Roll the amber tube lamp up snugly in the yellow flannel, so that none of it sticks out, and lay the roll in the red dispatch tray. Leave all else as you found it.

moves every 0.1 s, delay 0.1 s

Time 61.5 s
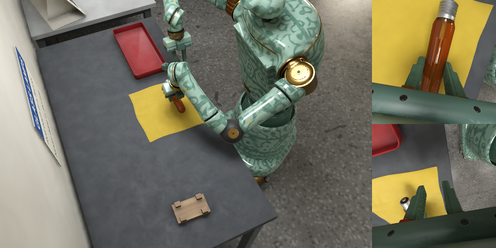C556 R495763509510597476592500539029e486720594 L488775469489597523592501539033e543758417

L500502499
L501515499
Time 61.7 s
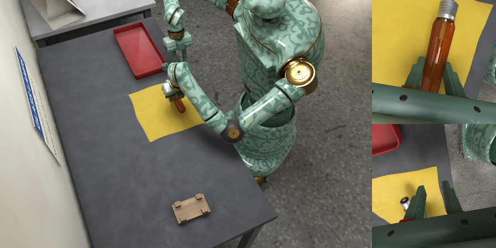C556 R495764509510597476592500539029e486720594 L488775468490597524592500539033e543758417

L501528499500501500500e511527510
L501525499
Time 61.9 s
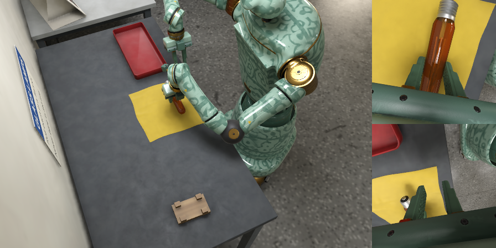C556 R495764509510597476592500539029e486720594 L489780468490597524592500539033e546764419

L501515500
L501506500
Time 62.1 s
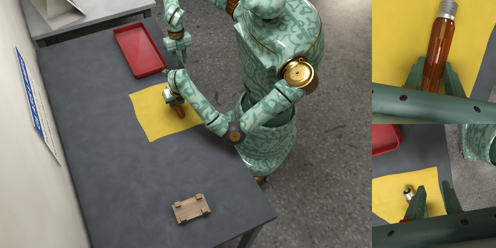C556 R495764509510597476592500539029e486720594 L489784468491597524593500538033e547766420

hold
hold
